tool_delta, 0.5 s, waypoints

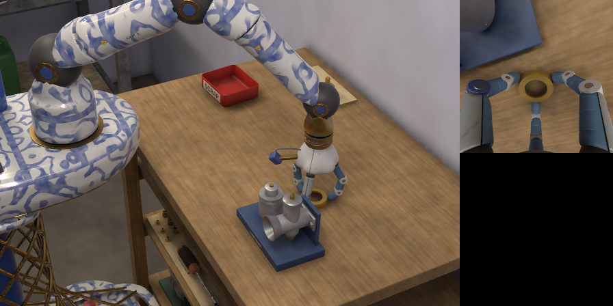R 182 1079 1296, 1 100 1, 40 -1 92, 62, tips 0 -40 146, 33 18 146, -34 19 146. Base. Camera 1094, 0 60 80, 100 0 0

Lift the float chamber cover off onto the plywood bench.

R508487435500500500488t500510500i493497500m502500500 B500500500
